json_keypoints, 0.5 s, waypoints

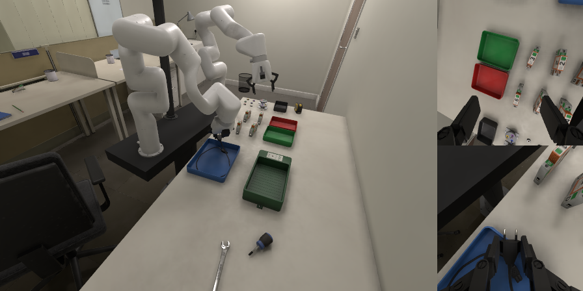R 351 -128 840, -39 36 -85, 68 74 1, 33. L 441 179 994, 35 -14 -93, -87 -41 -26, 89. Camera 774 -874 1394, -40 70 -59, 85 52 4
{"right": {"points": [397.3, -171.7, 942.4, 333.2, -147.8, 840.3, 368.9, -108.9, 840.7]}, "left": {"points": [399.6, 196.0, 1105.1, 394.0, 156.5, 979.5, 488.9, 201.8, 1008.3]}}

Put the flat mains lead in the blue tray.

{"right": {"points": [397.2, -189.4, 912.6, 349.4, -181.7, 802.3, 356.9, -162.7, 802.3]}, "left": {"points": [399.2, 196.4, 1105.3, 393.5, 156.8, 979.7, 488.4, 202.1, 1008.4]}}
